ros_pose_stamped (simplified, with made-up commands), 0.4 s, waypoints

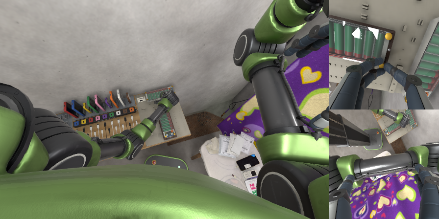R 271 -207 1622, 0 0 -100, 100 0 0, 126, tips 0 -75 146, 12 74 147, -12 74 147. L 530 79 901, -1 1 -100, 84 55 0, 0, tips 0 7 145, 12 -10 147, -12 -4 145. Base. Head 10 66. Camera 95 9 1814, 40 7 -91, 17 -99 0
right_pose: {position: {x: 0.2714, y: -0.2072, z: 1.6220}, orientation: {x: -0.707, y: -0.707, z: 0.001, w: 0.001}}
right_gripper: {position: 0.1261}
right_thumb: {thumb_x: 0.0000, thumb_y: -0.0748, thumb_z: 0.1456}
right_index: {index_x: 0.0115, index_y: 0.0736, index_z: 0.1467}
right_middle: {middle_x: -0.0115, middle_y: 0.0736, middle_z: 0.1467}
left_pose: {position: {x: 0.5295, y: 0.0787, z: 0.9009}, orientation: {x: -0.477, y: -0.879, z: -0.005, w: 0.005}}
left_gripper: {position: 0.0000}
left_thumb: {thumb_x: 0.0000, thumb_y: 0.0074, thumb_z: 0.1447}
left_index: {index_x: 0.0115, index_y: -0.0101, index_z: 0.1467}
left_middle: {middle_x: -0.0115, middle_y: -0.0036, middle_z: 0.1450}
base: {forward: 0.0000, left: 0.0000, turn_left: 0.000}
head: {pan: 0.170, tilt: 1.149}

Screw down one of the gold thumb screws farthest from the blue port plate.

right_pose: {position: {x: 0.2708, y: -0.2065, z: 1.6222}, orientation: {x: -0.707, y: -0.707, z: 0.001, w: 0.001}}
left_pose: {position: {x: 0.5290, y: 0.0750, z: 0.9010}, orientation: {x: -0.753, y: -0.658, z: -0.001, w: -0.001}}
left_gripper: {position: 0.0001}
left_thumb: {thumb_x: 0.0000, thumb_y: 0.0004, thumb_z: 0.1413}
left_index: {index_x: 0.0115, index_y: -0.0027, index_z: 0.1435}
left_middle: {middle_x: -0.0115, middle_y: -0.0017, middle_z: 0.1443}
base: {forward: 0.0001, left: 0.0001, turn_left: 0.000}
head: {pan: 0.168, tilt: 1.147}
